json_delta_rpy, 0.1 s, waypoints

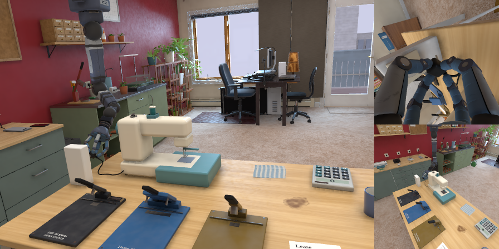R 350 81 865, 76 -10 -64, -18 91 -36, 34, tips 0 -21 145, 18 2 145, 0 29 148, -19 2 145. Base. Camera 1615 822 1345, -95 -18 -26, -17 98 -7

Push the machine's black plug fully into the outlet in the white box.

{"arm": {"position": {"x": 3.1, "y": 1.3, "z": 1.6}, "rotation": {"roll": -4.3, "pitch": -0.7, "yaw": 3.1}, "grip": 0.13, "thumb": {"thumb_x": 0.0, "thumb_y": 29.5, "thumb_z": -18.5}, "index": {"index_x": -38.0, "index_y": 0.5, "index_z": -28.5}, "middle": {"middle_x": 1.9, "middle_y": -51.9, "middle_z": -49.0}, "ring": {"ring_x": 38.0, "ring_y": 1.0, "ring_z": -28.0}}, "base": {"forward": -0.2, "left": 0.0, "turn_left": 0.0}}
